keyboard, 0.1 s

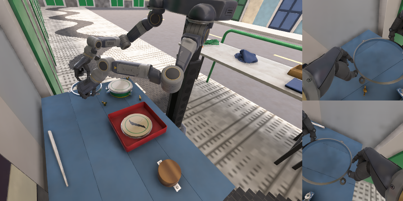R -395 478 755, 12 97 -23, -87 -1 -50, 15, tips 12 26 124, 15 70 125, 6 43 72, -10 40 64, -21 39 58. L -315 478 599, -11 96 24, 91 0 42, 15, tips 13 -26 124, 15 -69 125, 7 -43 73, -9 -40 65, -21 -40 58. Base. Camera 577, 4 64 77, 100 -7 0

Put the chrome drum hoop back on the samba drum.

R> d19 w11 x1 L> d19 w12 x1
